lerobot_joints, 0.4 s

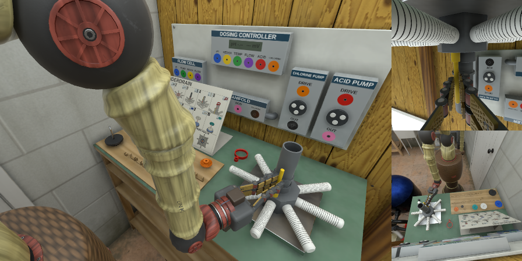R joints 40 14 85 76 -5 -86 0, 520 -378 146, 82 -57 -1, 57 82 0, 8. Torso joints 289. Base. Camera 112 -348 571, 73 39 -56, 45 -89 -3
{"j1.pos": 39.8, "j2.pos": 14.2, "j3.pos": 85.4, "j4.pos": 76.5, "j5.pos": -4.7, "j6.pos": -86.0, "j7.pos": 0.4, "grip.pos": 6, "t1.pos": 289.3, "forward.pos": 0.0, "left.pos": 0.0, "turn_left.pos": 0.0}

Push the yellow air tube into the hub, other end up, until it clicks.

{"j1.pos": 39.7, "j2.pos": 14.1, "j3.pos": 85.4, "j4.pos": 76.5, "j5.pos": -4.6, "j6.pos": -86.1, "j7.pos": 0.4, "grip.pos": 40, "t1.pos": 289.3, "forward.pos": 0.0, "left.pos": 0.0, "turn_left.pos": 0.0}
